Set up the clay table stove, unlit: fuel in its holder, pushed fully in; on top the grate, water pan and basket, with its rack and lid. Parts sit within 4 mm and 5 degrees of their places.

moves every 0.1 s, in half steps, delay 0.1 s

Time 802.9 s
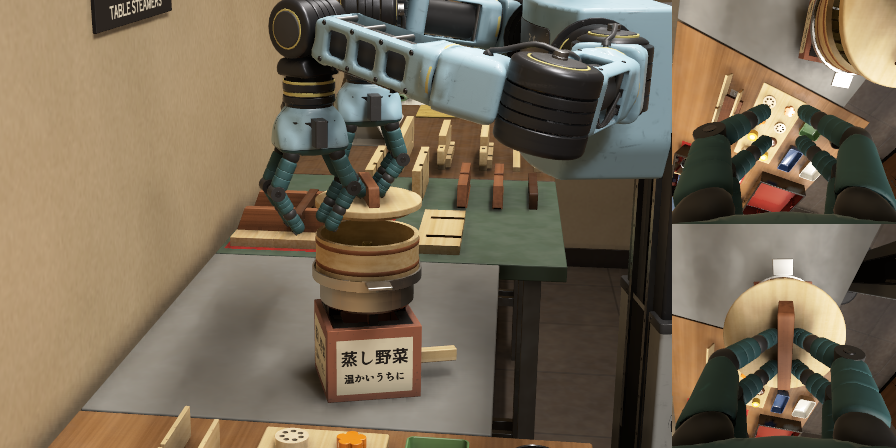C516 R512588595500600500599500516008t519489631i519513631m481512631r481488630e517537672 L494587561500600500595500532025t518521631i519480631m481479631r481520631e555545516

hold
hold
hold
hold
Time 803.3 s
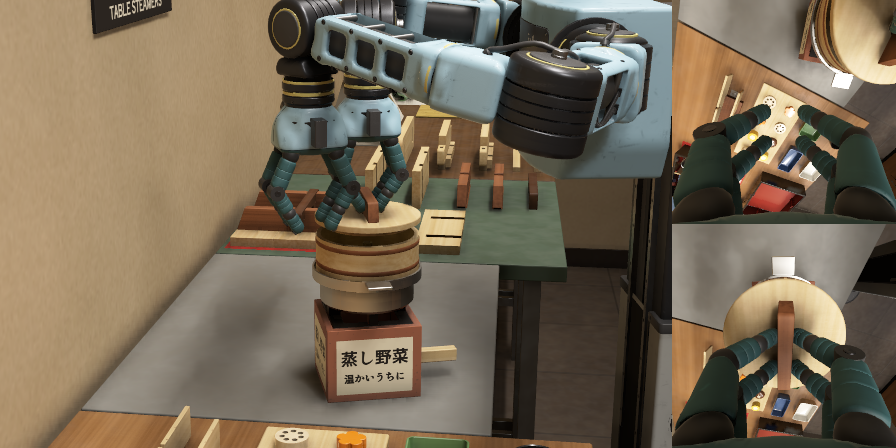C516 R512590595500600500599500516008t519489631i519513631m481512631r481488630e517538672 L495587561500600500595500531025t518521631i519480631m481479631r481520631e555545516

hold
hold
hold
R503498506 L503498506
R503498508
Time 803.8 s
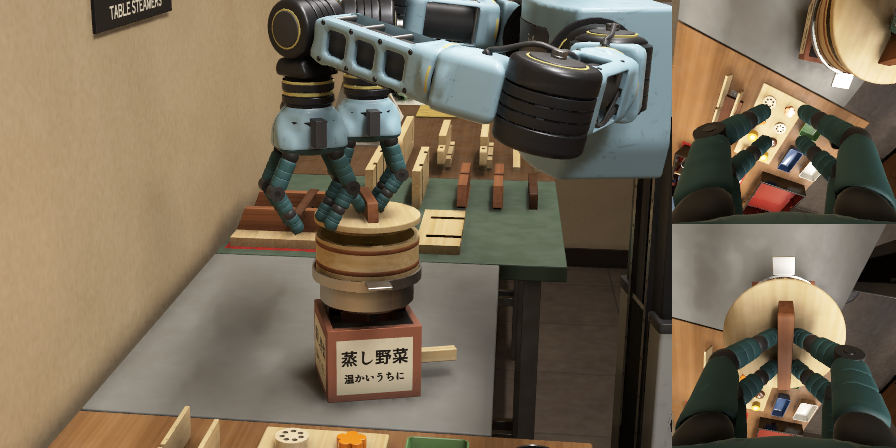C516 R512590595500600500599500516008t519489631i519513631m481512631r481488630e517538672 L494587561500600500595500531025t518521631i519480631m481479631r481520631e555545516

hold
hold
hold
hold
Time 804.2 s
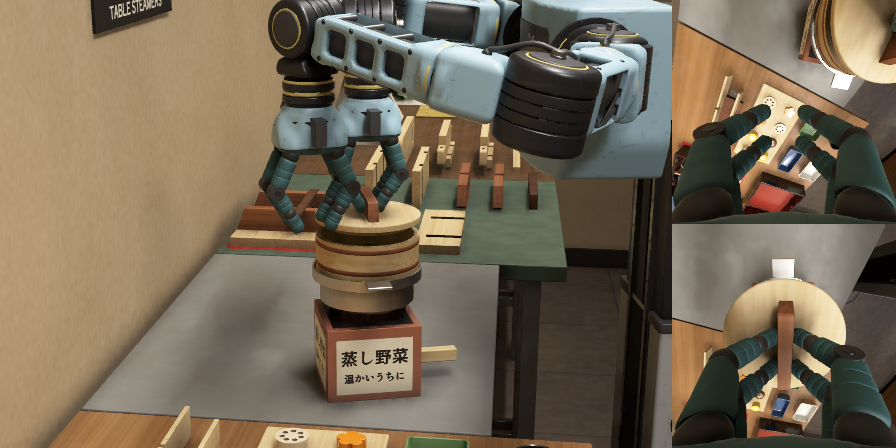C516 R512590596500600500599500516008t519489631i519513631m481512631r481488630e517538673 L494587561500600500595500532025t518521631i519480631m481479631r481520631e555545516

R502500502
R502504502500496500500
R502510502498494500500
R500512502498494500500
R500512502498496500500
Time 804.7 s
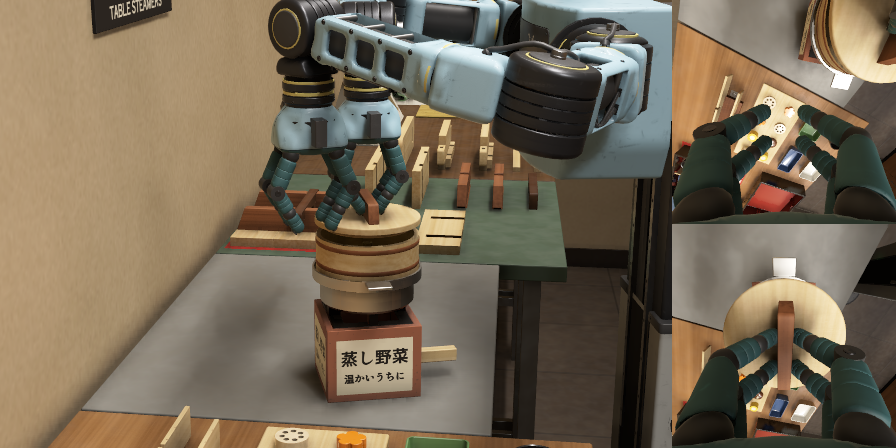C516 R512591596500600499598500518008t519489631i519513631m481512631r481488630e517539673 L494587561500600500595500532025t518521631i519480631m481479631r481520631e555545516

R502510502
R503510504
R503510504
R503510504
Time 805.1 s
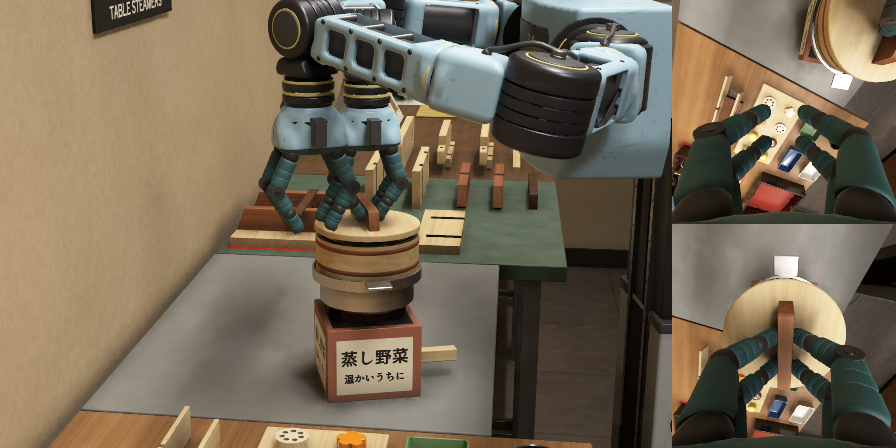C516 R512593596500600499598500520008t519489631i519513631m481512631r481488630e517540673 L494587561500600500595500531025t518521631i519480631m481479631r481520631e555545516

R502510502
R502508502
R502506502
R503498504
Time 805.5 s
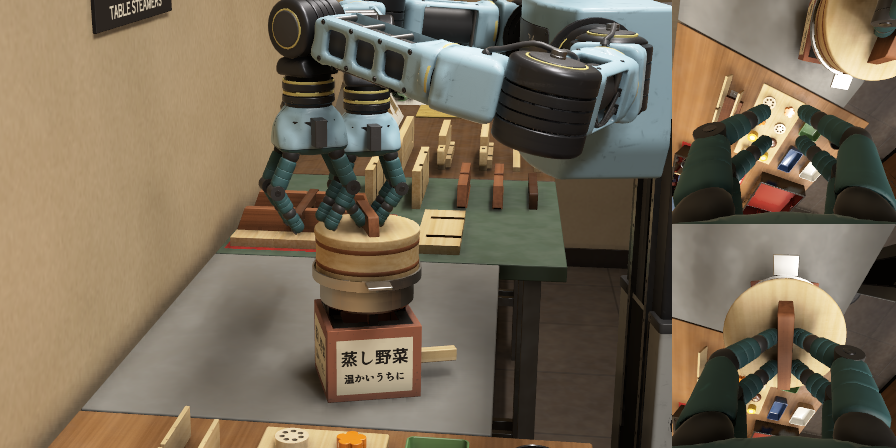C516 R512595596500600499598500519008t519489631i519513631m481512631r481488630e516540673 L494587561500600500595500532025t518521631i519480631m481479631r481520631e555545516

hold
hold
hold
hold
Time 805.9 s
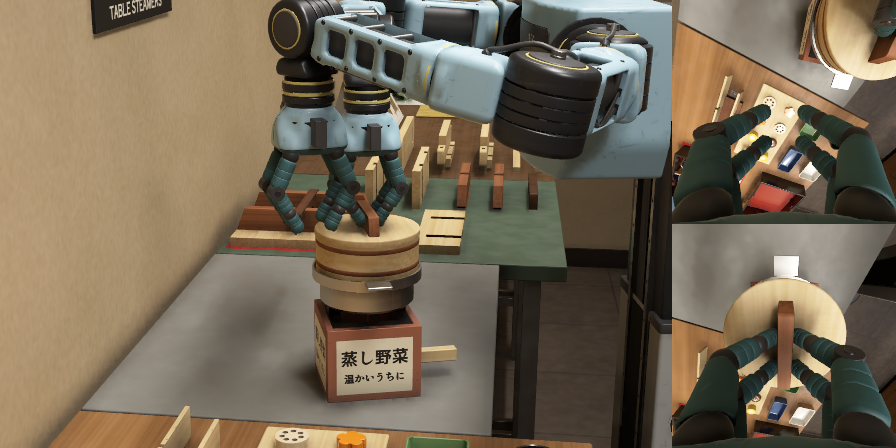C516 R512595596500600499598500519008t519489631i519513631m481512631r481488630e516540673 L494587561500600500595500531025t518521631i519480631m481479631r481520631e555545516

hold
R502498502
Rt500511495i500481491m500482491r500517492
R500498500t500504499i500493498m500494498r500506498
R502498502500500502500t500499500i500501500m500501500r500499500
R502498502t500497500i500503500m500503500r500497500
R502496502t500495500i500505500m500505500r500495500
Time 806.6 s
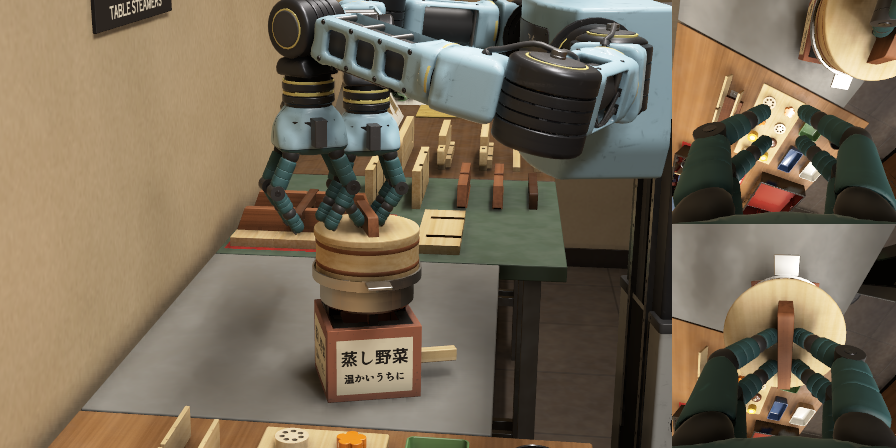C516 R512595596500600499598501519011t519488631i519515631m481514631r481486631e517540673 L494587561500600500595500532025t518521631i519480631m481479631r481520631e555545516

R502484502t500491500i500508500m500508500r500492500
R503466506t500493500i500505500m500506500r500494500
R508442527i500502500m500503500
R512428553r500499500
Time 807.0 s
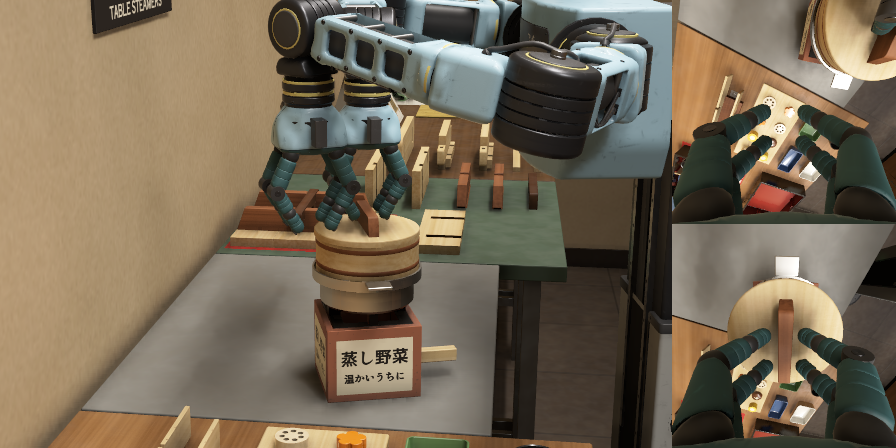C516 R512591596499600499598501519026t519479631i519521631m481521631r481480631e517539673 L494587561500600500595500532025t518521631i519480631m481479631r481520631e555545516

R520428590
R526438617
R531450631502500498500
R528460627
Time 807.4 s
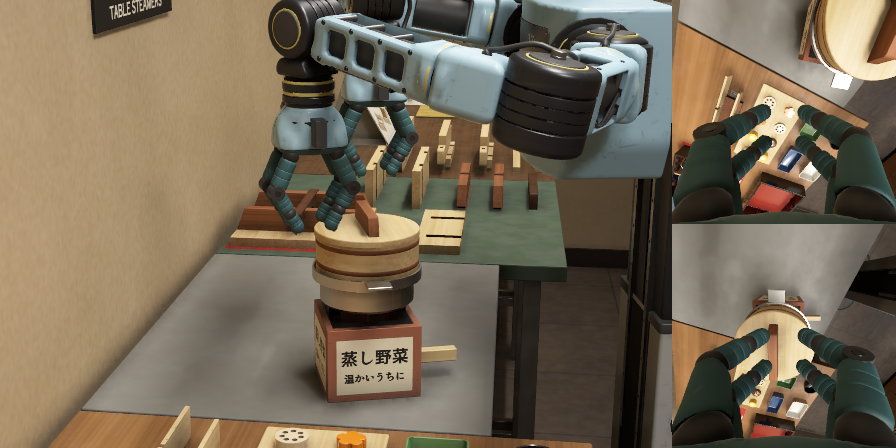C516 R515579613499600498598502519026t519479631i519521631m481521631r481479631e514533690 L494587561500600500595500531025t518521631i519480631m481479631r481520631e555545516

R524472603
R517480572
R512490541
hold
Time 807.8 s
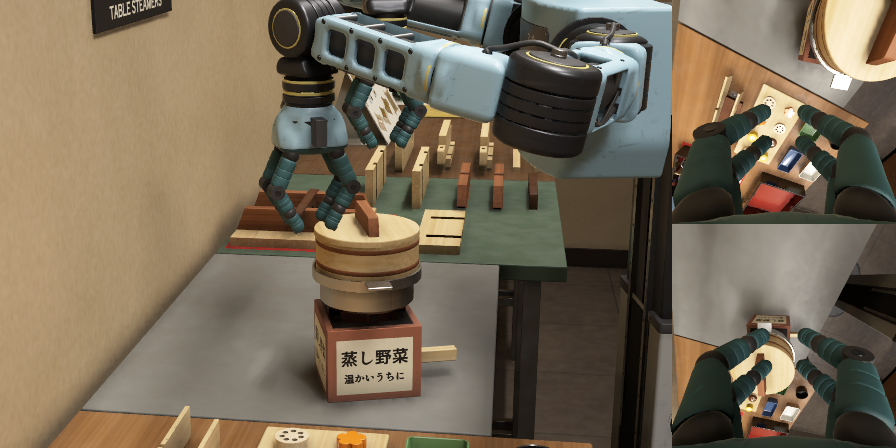C516 R518575627499600499598501519026t519479631i519521631m481521631r481479631e514532703 L495587561500600500595500531025t518521631i519480631m481479631r481520631e555545516

R503498508
hold
hold
hold
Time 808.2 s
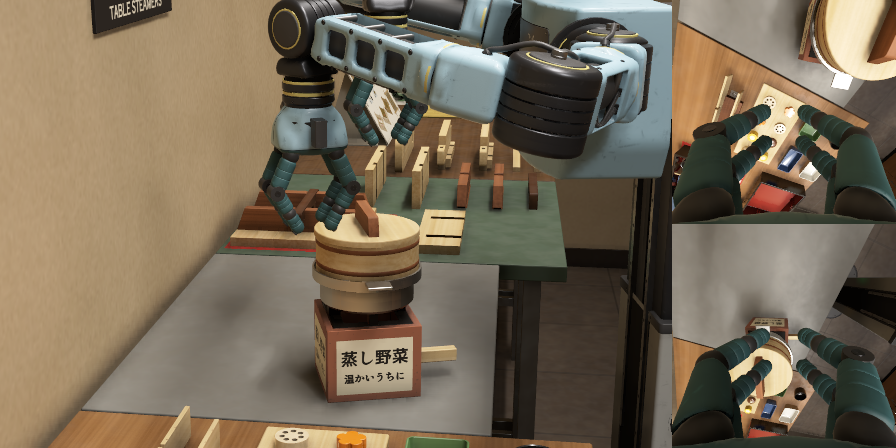C516 R519575628500600500598500519026t519479631i519521631m481521631r481479631e514532703 L494587561500600500595500532025t518521631i519480631m481479631r481520631e555545516

hold
hold
hold
hold
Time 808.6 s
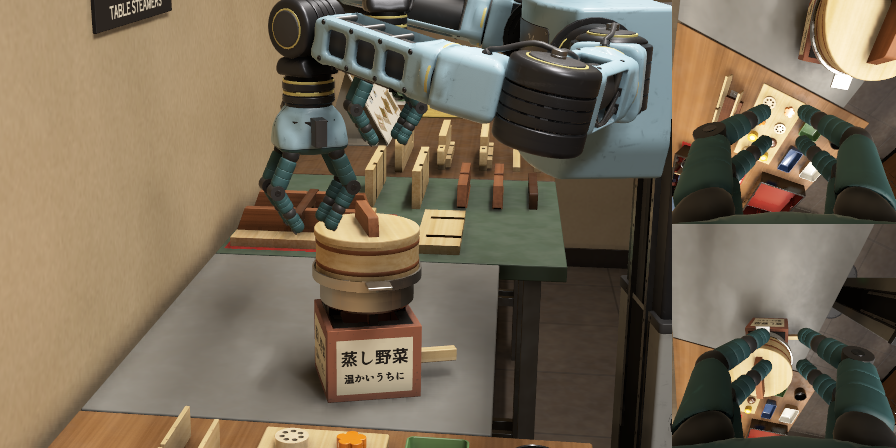C516 R519575628500600500598500519026t519479631i519521631m481521631r481479631e514532703 L494587561500600500595500531025t518521631i519480631m481479631r481520631e555545516

hold
hold
hold
hold
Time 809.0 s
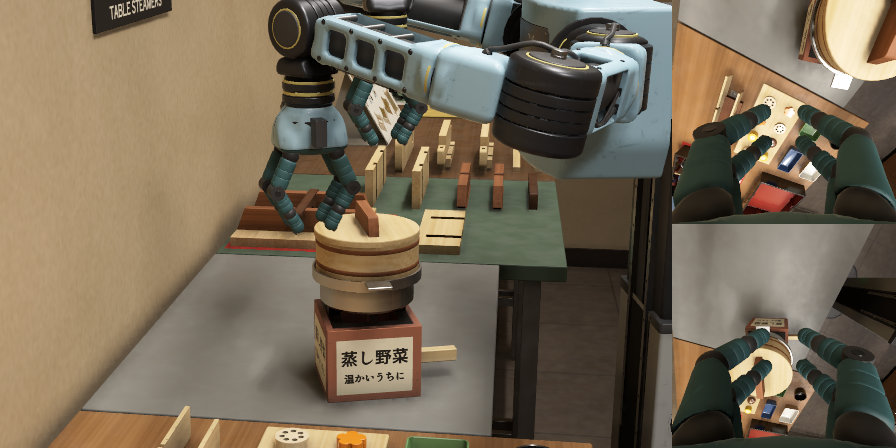C516 R519575628500600500598500519026t519479631i519521631m481521631r481479631e514532703 L494587561500600500595500532025t518521631i519480631m481479631r481520631e555545516

done
